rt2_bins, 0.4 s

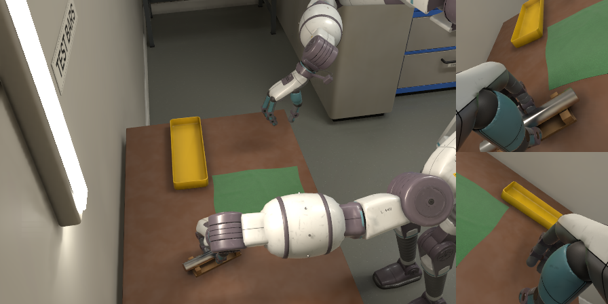R 531 -261 931, 0 0 -100, 98 -18 0, 36, tips 21 30 153, 30 86 154, 6 86 154. L 889 136 848, 0 0 -100, -20 98 0, 17, tips 22 -44 152, 30 -82 154, 6 -81 154. Base. Camera 1069 928 1897, -21 -73 -65, -95 31 -4

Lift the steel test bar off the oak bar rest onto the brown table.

0 128 128 128 128 128 128 178 128 128 128 128 128 128 128 128 128 127 127 147 128 128 128 251 128 125 127 128 130 128 128 129 128 128 128 128
